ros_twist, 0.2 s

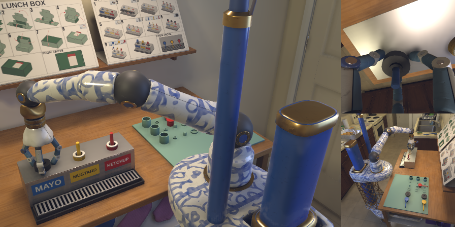R 398 488 126, -1 1 -100, -74 -67 0, 51, tips 0 -36 146, 26 17 146, -30 16 147. Base. Camera -551 629 790, 73 -49 -47, -54 -84 2

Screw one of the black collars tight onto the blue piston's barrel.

twist: {linear: {x: 0.000, y: 0.000, z: 0.000}, angular: {x: 0.00, y: 0.00, z: 0.00}}
gripper: {position: 0.062}
thumb: {thumb_x: 0.000, thumb_y: -0.008, thumb_z: 0.000}
index: {index_x: 0.028, index_y: 0.008, index_z: 0.000}
middle: {middle_x: -0.025, middle_y: 0.018, middle_z: -0.005}
cmd_vel: {linear: {x: 0.000, y: 0.000}, angular: {z: 0.00}}
